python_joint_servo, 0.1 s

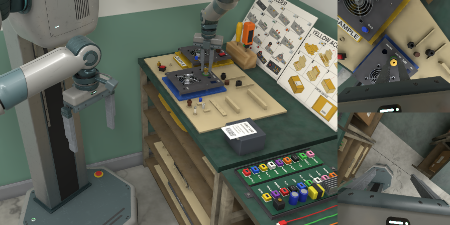R joints 67 49 -68 129 -100 102 -104, 467 -231 300, 0 0 -100, 0 -100 0, 128. L joints 85 27 134 107 -70 -53 151, 252 638 79, 0 0 -100, 91 42 0, 24. Torso joints 839. Base. Camera 1230 -819 1027, -52 64 -57, 77 64 1
right.servo_j([1.162, 0.862, -1.195, 2.255, -1.741, 1.778, -1.817])
right.gripper.move(0.128)
left.servo_j([1.491, 0.477, 2.334, 1.876, -1.220, -0.920, 2.643])
left.gripper.move(0.024)
torso.move(0.839)
base.move(0.000, 0.000, 0.000)

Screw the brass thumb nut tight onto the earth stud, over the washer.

left.servo_j([1.481, 0.477, 2.344, 1.869, -1.212, -0.917, 2.641])
left.gripper.move(0.019)
